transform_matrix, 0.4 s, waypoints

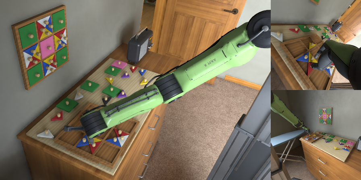R 381 -541 73, 0 -3 -100, -78 -63 2, 13, tips 15 27 125, 15 66 126, 6 44 73, -10 40 65. Base. Camera 802 -87 802, -66 -44 -61, -63 77 11
matrix: 0.632 -0.775 -0.003 0.381 -0.775 -0.631 -0.030 -0.541 0.021 0.022 -1.000 0.073; gripper: 0.013; thumb: 0.015 0.027 0.125; index: 0.015 0.066 0.126; middle: 0.006 0.044 0.073; ring: -0.010 0.040 0.065
base: 0.000 0.000 0.000

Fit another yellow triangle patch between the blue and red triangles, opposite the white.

matrix: 0.902 -0.430 -0.033 0.382 -0.431 -0.902 -0.032 -0.600 -0.016 0.043 -0.999 0.076; ring: -0.010 0.040 0.066
